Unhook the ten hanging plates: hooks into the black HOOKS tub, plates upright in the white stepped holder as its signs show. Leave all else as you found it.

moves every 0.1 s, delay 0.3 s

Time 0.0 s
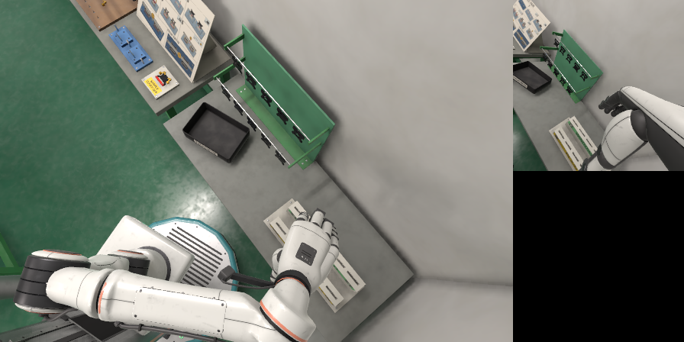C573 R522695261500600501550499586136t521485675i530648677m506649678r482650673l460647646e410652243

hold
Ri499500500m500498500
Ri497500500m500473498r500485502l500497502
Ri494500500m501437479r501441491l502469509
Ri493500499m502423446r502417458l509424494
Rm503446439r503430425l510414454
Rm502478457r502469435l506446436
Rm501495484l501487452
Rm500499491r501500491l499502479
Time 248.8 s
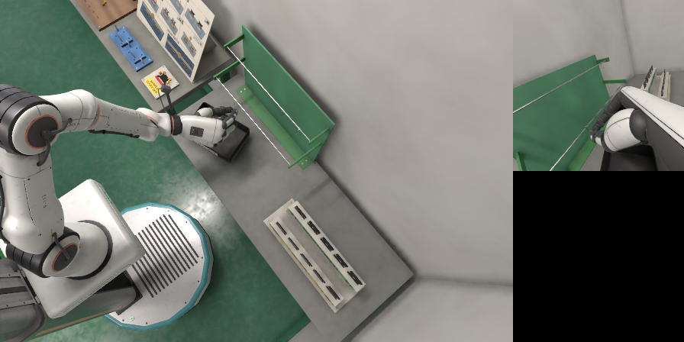C573 R478749377547558567584493447000t521558677i523577679m509562601r486558589l469556581e399626309

R489521499491485505500
R490523499491485505500
R490524499490485505500
R491524500491485505500
R492523500492486505500
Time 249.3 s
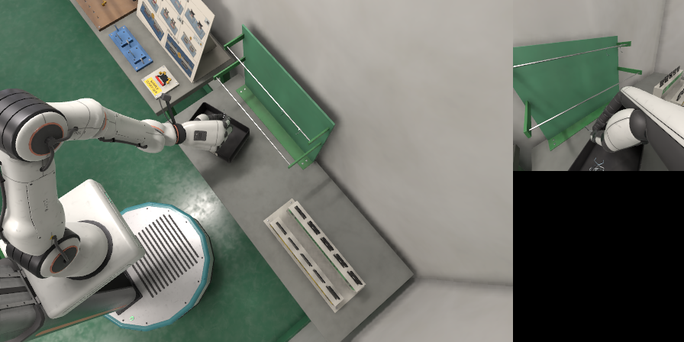C573 R470762377522574564596494474000t521558677i523577679m509562601r486558589l469556581e402626306

R495517499493490504500
R496511499495493503500
R498505499
hold
hold
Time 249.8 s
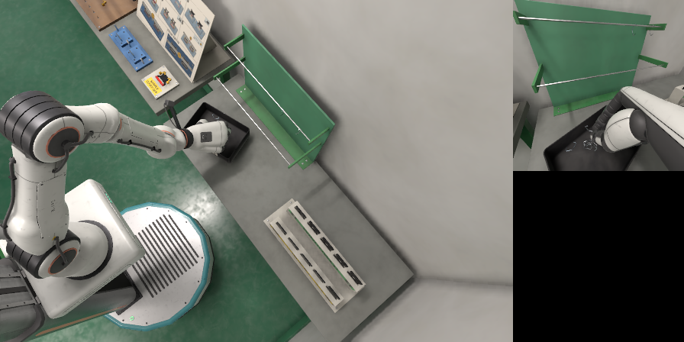C573 R465775377502584554600499498000t521558677i523577679m509562601r486558589l469556581e408629307

R501505501500499500500
R502512503
R503517504
R503517505
R502515504
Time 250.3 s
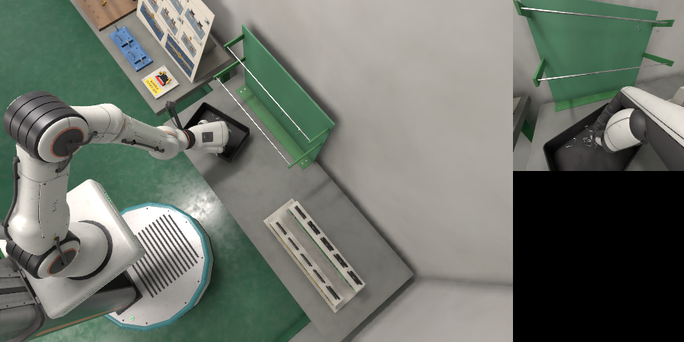C573 R464778377500585553600500500000t521558677i523577679m509562601r486558589l469556581e409630308

R501511502t501503499i500497499m500500499r500500499l501500499
R500505500t500501500i500499500l500500499
Rt500499500i500501500m500500501r500500501l500500501
R500499499t500499500i500501500m500500501r500500501l500500501
Rt500498500i500502500
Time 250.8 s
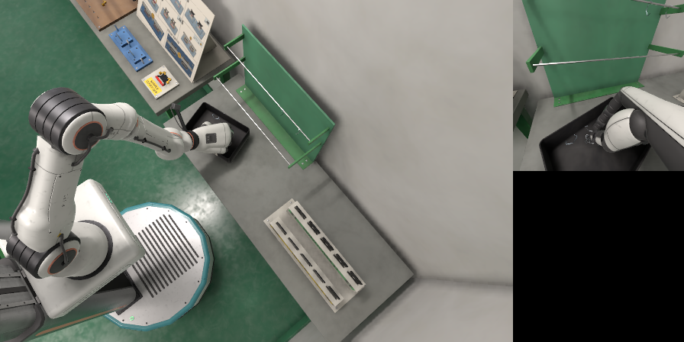C573 R466786380500585553600500500000t521558677i523577679m509562600r486558589l470556581e413637314

Rt500497500i500503500
Rt500494500i499505500
Rm500500502r500500502l501500502
Rm500500503r500500503
hold
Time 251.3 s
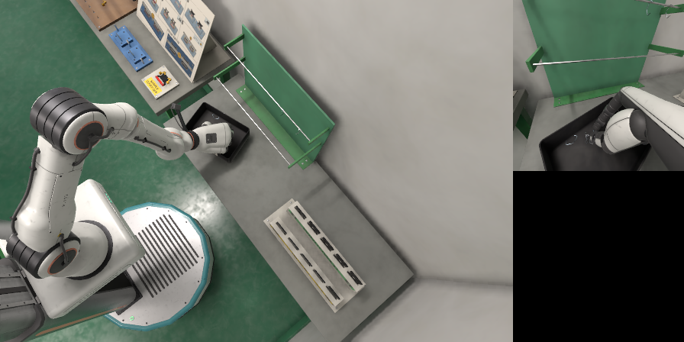C573 R466786380500585553600500500000t521555677i523580679m509562601r486558590l469556582e414638314

Rm500500502r500499502l500500501
hold
hold
Rm500500501
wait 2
R497487495t500498500i500501500
R496475491
R499466489503502499500
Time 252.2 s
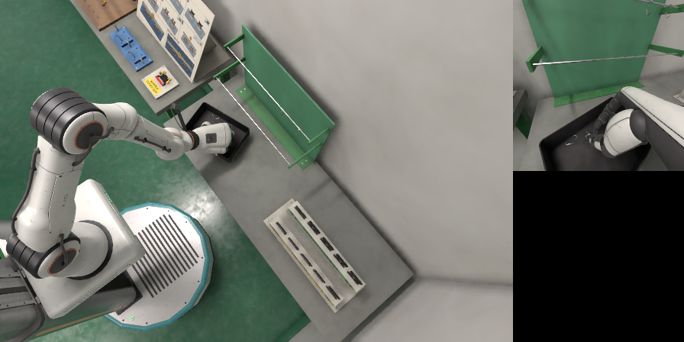C573 R466786380500585553600500500001t521550677i522584679m509562605r486557593l469556584e414638314

R504464488505505498500
R512464487508509496500
R518466487511511495500
R521468488512512494500
R522468488512513493500
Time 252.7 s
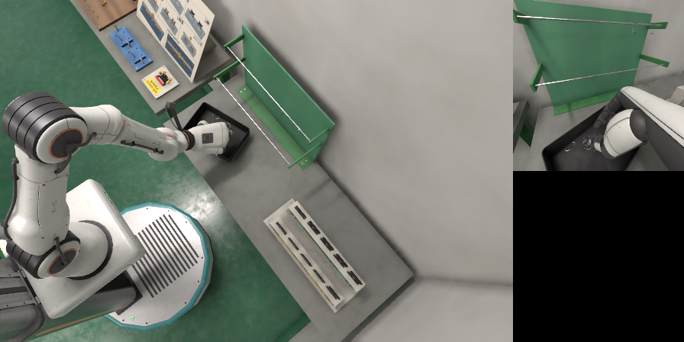C573 R466773376503583556600498497003t521549677i522584679m509562606r486557593l469556584e408628306

R522470488513514493500
R522472489513514494500
R521474489512513494500
R521475489512513493500
R522477489513514493500
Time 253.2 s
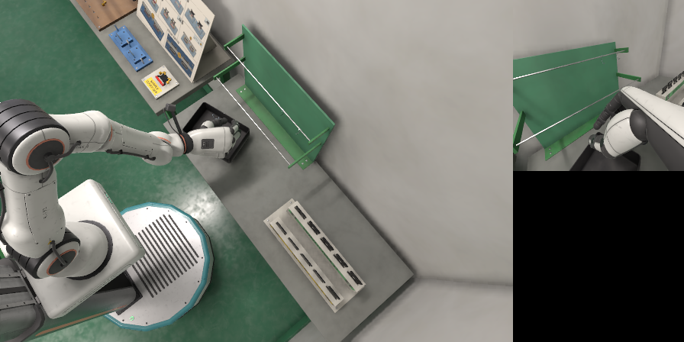C573 R478755370526567569596491473004t521548677i522584679m509562606r486557593l469556584e406623300

R522478489513514493500
R522480490512514493500
R522480490513514493500
R522482490513513493500
R522484491512513494500
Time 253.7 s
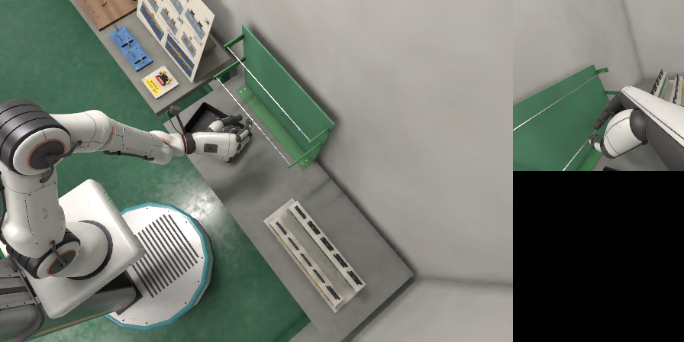C573 R491740364549547573585490449004t521548677i522584679m509562606r486557593l469556584e406624300

R521485491512513494500
R519486492511513494500
R515489493509510495500
R510492495506507496500
R505495497503504498500
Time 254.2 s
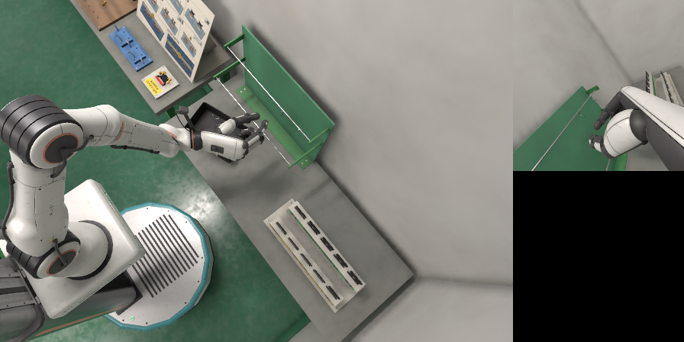C573 R504730359570524567570496428004t521548677i522584679m509562606r486557593l469556584e409628305

hold
hold
hold
hold
hold
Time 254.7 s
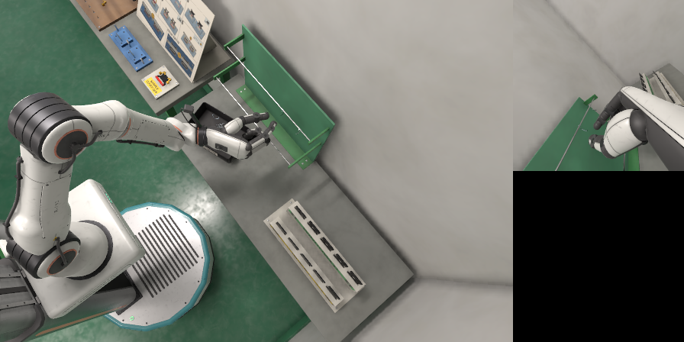C573 R510726357578514561561500421004t521548677i522584679m509562606r486557593l469556584e411630307

hold
R506498500
R513498501501500500500
R516498503
R515498504
R513498505
R510498506
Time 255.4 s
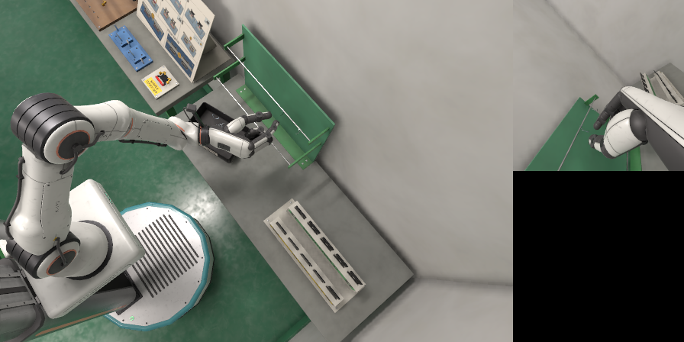C573 R512725358578514560561500421004t521548677i522584679m509562606r486557593l469556584e412631307

hold
R500499500
hold
Rt500504500i500495500
Rt501506500i501493500
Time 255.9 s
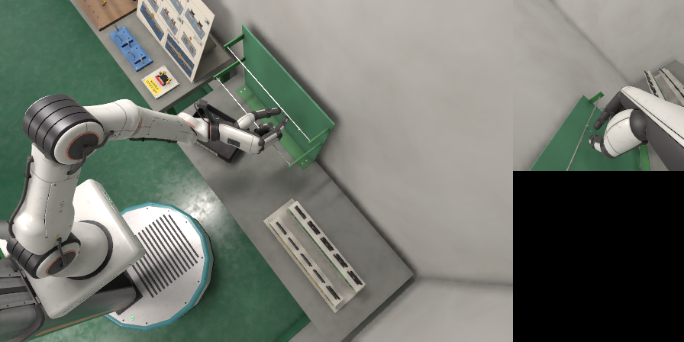C573 R519725361578514561561500421004t521548677i522584679m509562606r486557593l469556584e415633308

Rt500506500i501493500
Rt500506500i501493500
Rt500505500
Rt500501499
Rt500502499i500496499m500499498r500500498l501500499
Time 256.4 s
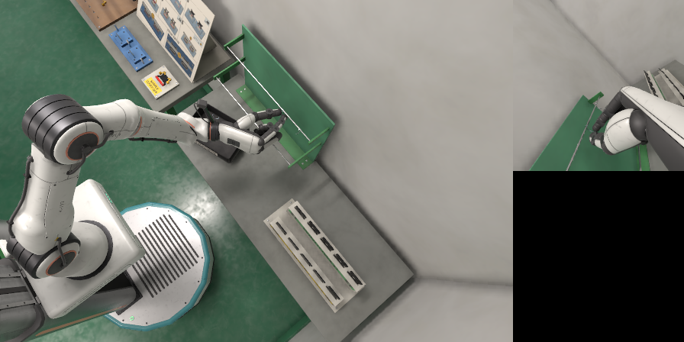C573 R519725361578514561561500421000t521554677i523578679m509562606r486557593l469556584e415633308

Rm500500496r500501497l501500498
Rt501504499i501496499m500500496r500501497l501500497
R500499499m500500497r500501497
R501497500
R502495500
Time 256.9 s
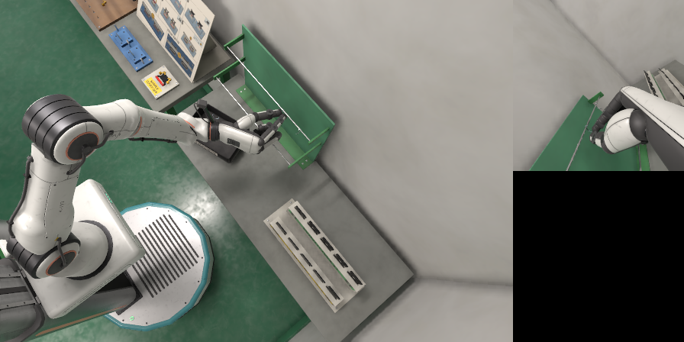C573 R519725361578514561561500421000t521555677i523575679m509562603r486557591l470556583e415633308

R504495502
R505498503
R505502503
R503505501500500501500
R500506498497500505500
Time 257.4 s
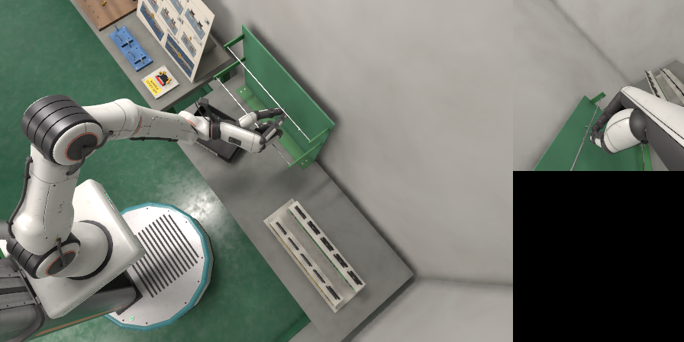C573 R520724362578514561561500421000t521555677i524575679m509562601r486558589l470556581e415633307

R496506496493500509500
R492502493490500512500
R487500491490499513500
R480503495491495510500
R474510500492491506500
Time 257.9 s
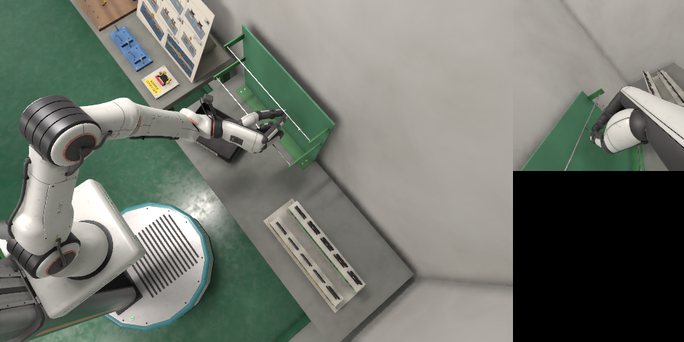C573 R520728362577525559561500421000t521555677i524575679m509562601r486558589l470556581e414632307

R468515504492489504500
R464517505491486505500
R463519505491485505500
R465520506491485505500
R467522507491485505500
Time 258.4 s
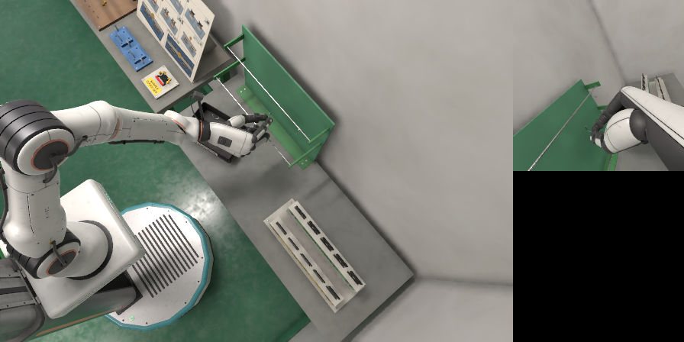C573 R506734362563546562572496430000t521555677i524575679m509562601r486558589l470556581e407624300

R469523508490485505500
R471524508490485506500
R472525509491485506500
R474526509491485505500
R476527510491484505500
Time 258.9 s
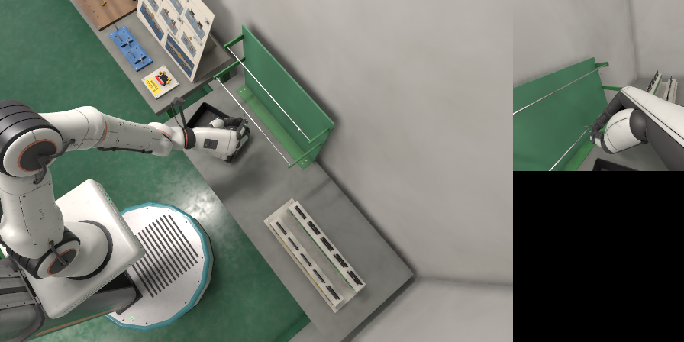C573 R487747366541562567588492453000t522555677i524575679m509562601r486558589l470556581e403622299

R478528511491485506500
R479529511490485506500
R481529512491485505500
R484527511492486505500
R488521509494489504500
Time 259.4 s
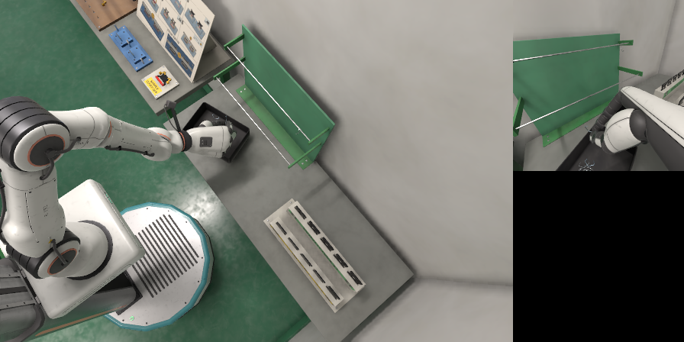C573 R472764372516577562598495480000t521555677i524575679m509562601r486558589l470556581e405624302

R492514506496493503500
R497506502498497501500
hold
R500498499
hold
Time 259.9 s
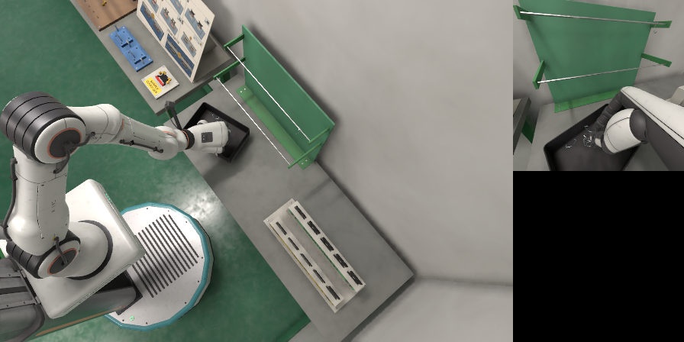C573 R464776377500585553600500500000t522555677i524575679m509562601r486558589l470556581e409629307

hold
R501506502
R502513504
R503517505
R503517504
R502515503
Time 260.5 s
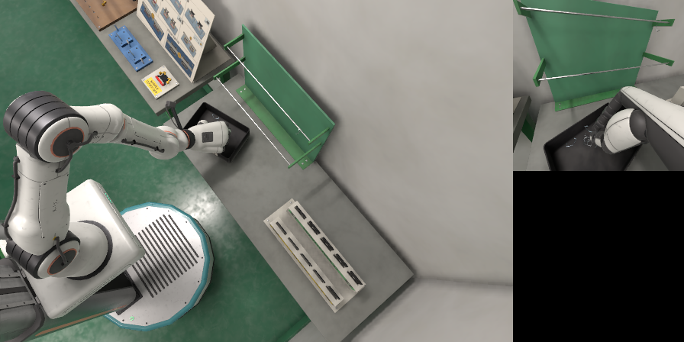C573 R464778377500585553600500500000t522555677i524575679m509562601r486558589l470556581e409630308

R502512502t500503499i500497499m500500499l500500499
R501506501t500501500i500499500l500500499
Rt500499500i500501500m500500501l500500501
Rt500498500i500501500m500500501l500500501
Rt500498500i500502500
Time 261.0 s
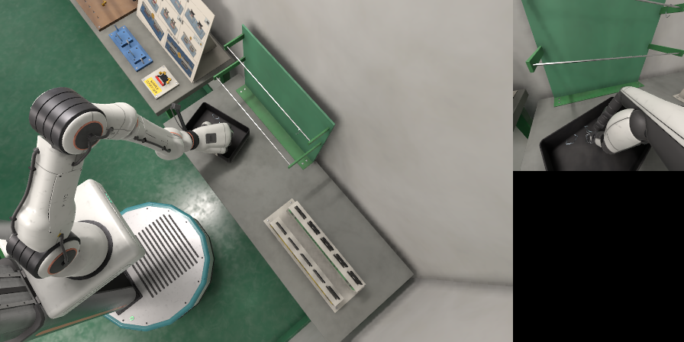C573 R466786380500585553600500500000t521555677i523575679m509562600r486558589l470556580e413637314

Rt500497500i500503500
Rt500495500i499507500r500500501
Ri499507500m500500502r500500503l501500502
Rt500498500m500500503
Ri499502500m500500503r500500503l500500502
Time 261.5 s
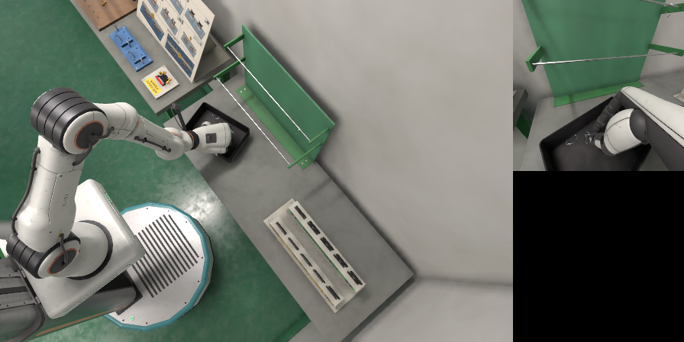C573 R466786380500585553600500500000t521552677i524578679m509562601r486558589l469556581e414638314

Rt500501500m500500502r500499502l500500502
hold
Rm500500501
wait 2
R498487495t500498500i500501500
R497475491
R500466488502502499500t500499500
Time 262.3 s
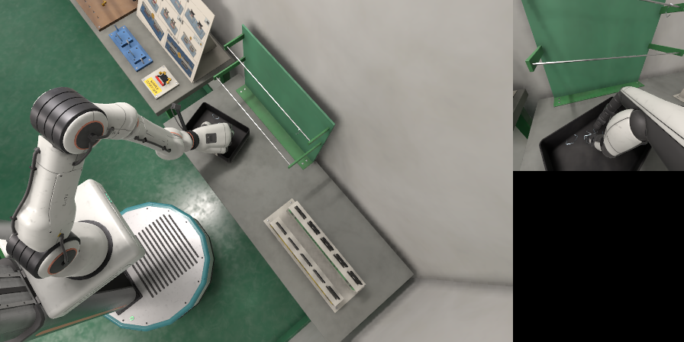C573 R466786380500585553600500500002t521550677i522584679m509562605r486557594l470556585e414638314

R506463485505505498500
R516464482508508496500
R524466480511511495500
R528467479512513494500
R528468480512513494500
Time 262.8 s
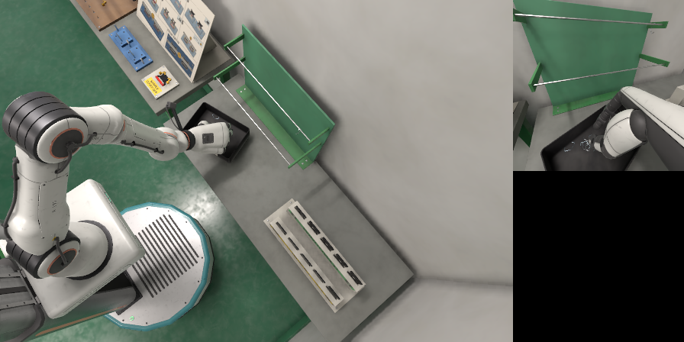C573 R466773375503583556600498496003t521548677i522584679m509562605r486557594l470556585e409628306

R528469480513513493500
R528471480513514493500
R528473480512514493500
R528474481512514493500
R528476481513513493500
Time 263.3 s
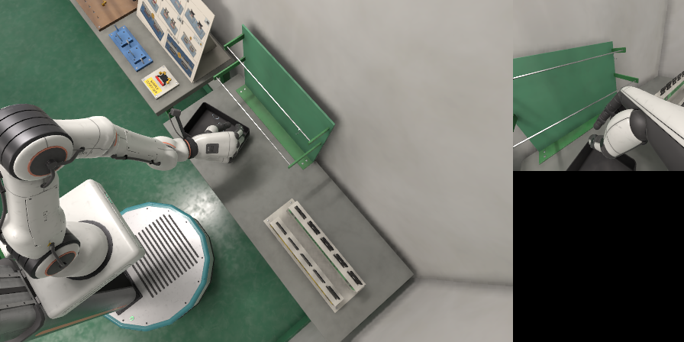C573 R482755365525568569596492473003t521548677i522584679m509562605r486557594l470556585e408623297

R529477481513514493500
R529479481513514493500
R528481482513514493500
R528483482512514493500
R529483482512514493500
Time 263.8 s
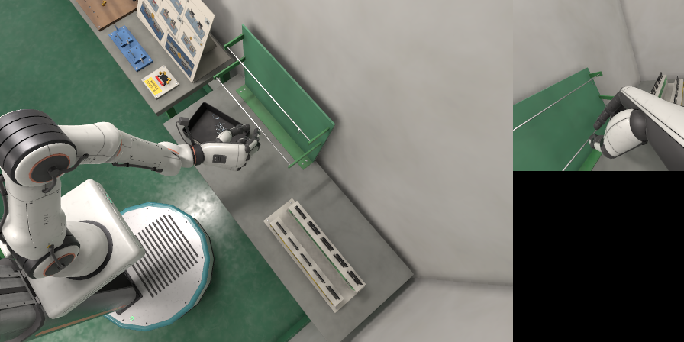C573 R498740355549547573585490449003t521548677i522584679m509562605r486557594l470556585e410623295

R528484482512513494500
R526485484512512494500
R520488487509510495500
R513492491506508496500
R506496495
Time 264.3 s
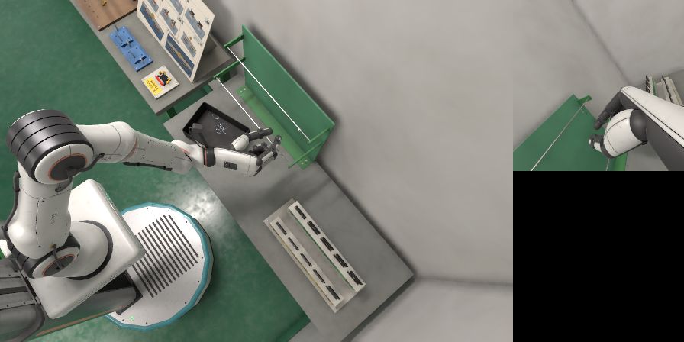C573 R515730346570525567570496429003t521548677i522584679m509562605r486557594l470556585e415627297

hold
hold
hold
R500499499
hold
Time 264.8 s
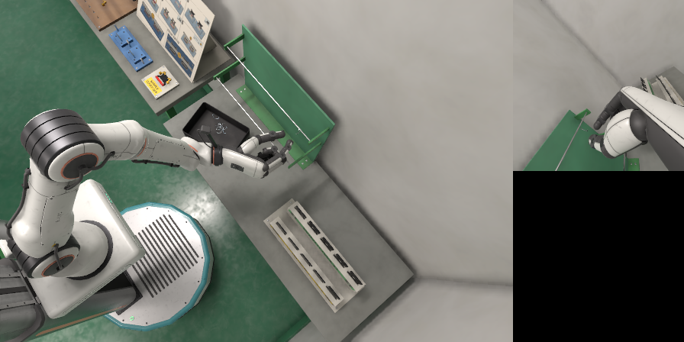C573 R522726342578514561561499421003t521548677i522584679m509562605r486557594l470556585e418629299

R499499499501500500500
R499499499
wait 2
R510498501
R519497504
R520497507
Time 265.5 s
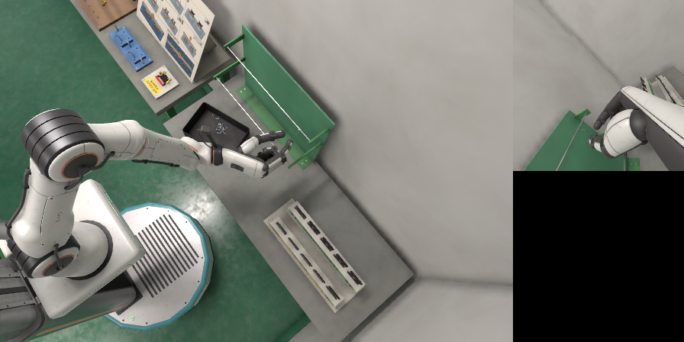C573 R522726342578514561561500421003t521548677i522584679m509562605r486557594l470556585e418629299

R515498508
R508498505
R502499501
hold
Rt500504500i500495500
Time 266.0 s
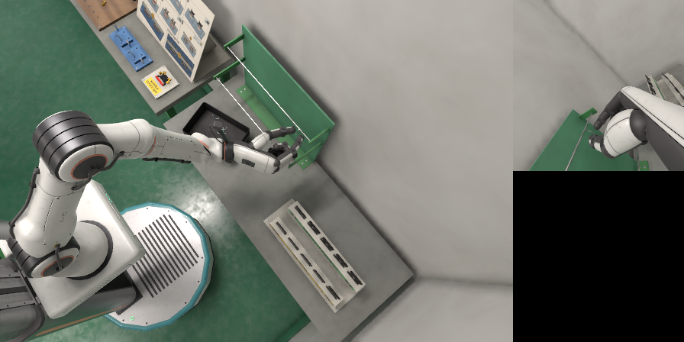C573 R530725345578514561561500421003t521548677i522584679m509562605r486557594l470556585e421632299

Rt501506500i501493500
Rt500506500i501493500
Rt500506500i501493500
Rt500505500
Rt500501499
Rt500502499i500496499m500500498r499500498l500500498
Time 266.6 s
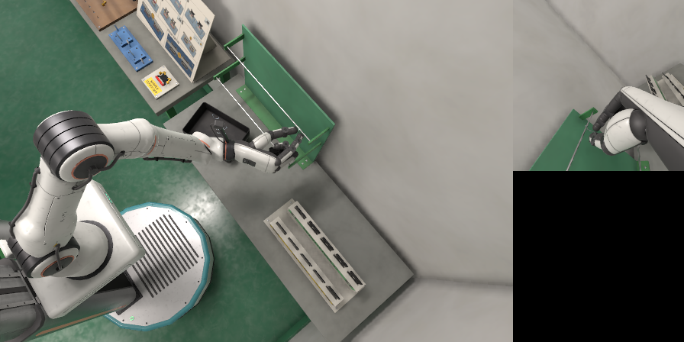C573 R531725345578514561561500421000t522554677i523578679m509562605r486557594l470556585e421632299

Rm500500496r499501497l500500497
Rt501504499i501495499r500501497
Ri501496499m500500497r500501497l501500498
R501497500
R502494501
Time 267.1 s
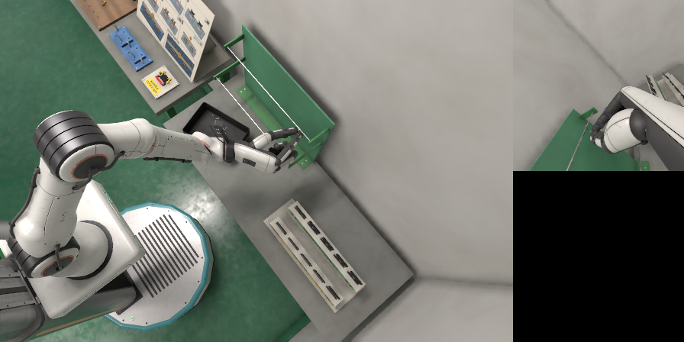C573 R531725345578514561561500421000t521555677i523575679m509562603r486557592l469556583e421632299

R504495502
R505499503
R504503503
R502504501499500501500
R499505499496501505500
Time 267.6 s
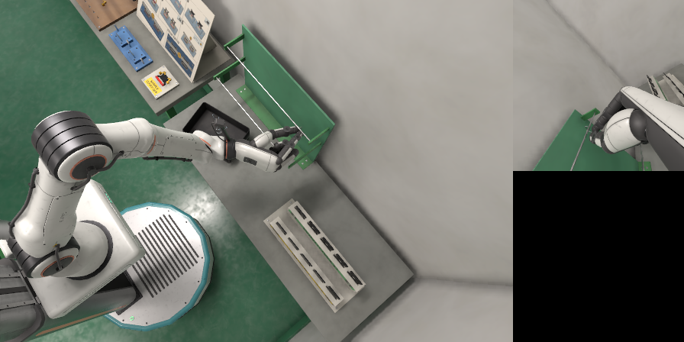C573 R532724346578514561561500421000t522555677i524574679m509562600r486558589l470556581e421631299

R497505497493501509500
R492502493491500512500
R487500491490499513500
R479502497491495510500
R472508505492491506500
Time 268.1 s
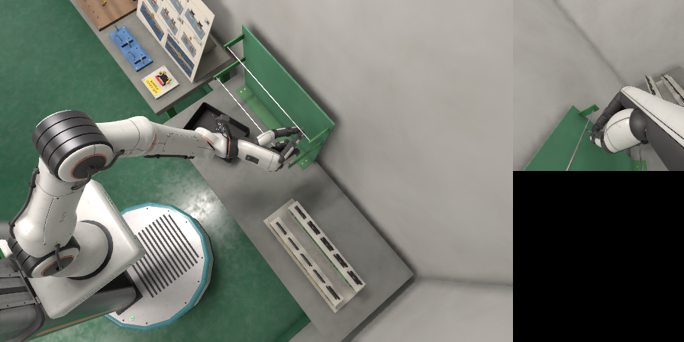C573 R533727347578523559560500420000t522555677i524574679m509562600r486558589l470556581e420631299

R466512510492489505500
R462514513491487505500
R460516514491485505500
R461519514491485505500
R462520515491485505500
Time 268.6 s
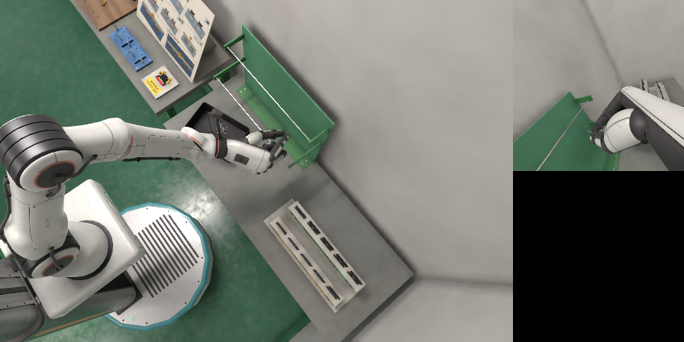C573 R520732347566545561569497428000t522555677i524574679m509562600r486558589l470556581e412623293

R462522516491484505500
R463524518491484505500
R465525518490485506500
R466527519490485506500
R467529520491484505500
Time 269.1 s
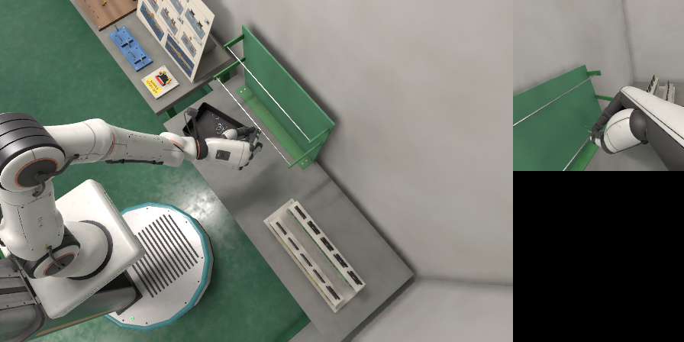C573 R497744356544561566586492450000t522555677i524574679m509562600r486558589l470556581e406620293

R468531521491484505500
R470532522491485506500
R472531522491486506500
R475531520492487505500
R480525516494490504500
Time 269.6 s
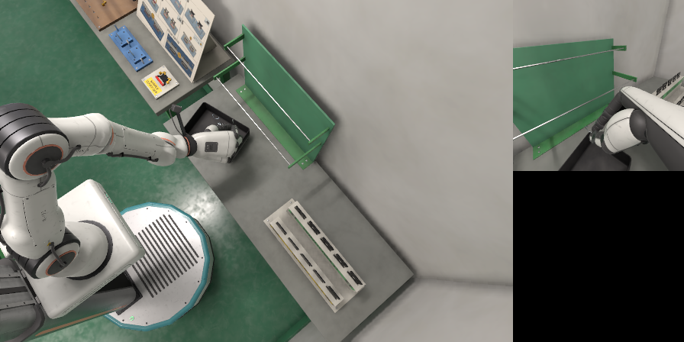C573 R477760367519576562597494477000t522555677i524574679m509562600r486558589l470556581e406623299

R487516510496493503500
R494506505
R498501501
hold
hold
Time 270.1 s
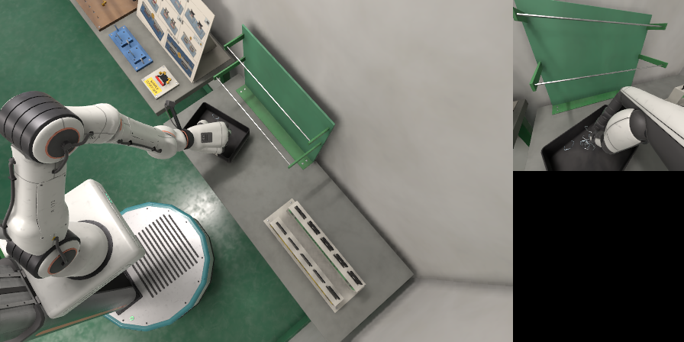C573 R464776376502585553600499498000t522555677i524574679m509562600r486558589l470556581e408629307

hold
R502506501
R503513503501499500500
R504517505
R503517505
R502515503
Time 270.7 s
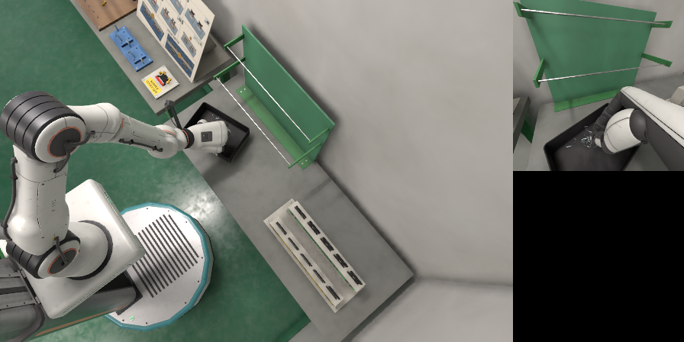C573 R464777377501585553600500499000t522555677i524574679m509562600r486558589l470556581e409630308

R501512502t501503499i500498499l500500499
R501506501t500501500i500499500l500500499
Rt500499500i500501500l500500501
R500499498i500503501l500500501
Rt500499499i499504501
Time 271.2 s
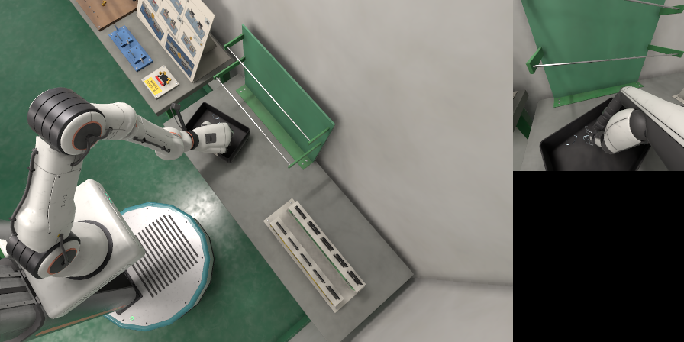C573 R466786380500585553600500500000t522555677i524574679m509562600r486558589l470556581e414637314

Rt500499499i499507501
Rt500495500i499510501m500500501r500500501
R499499499t500494500i499511500m500500503r500500503l501500502
Rt500497500i498510500m500500504
Rt500501500r500500503l501500502
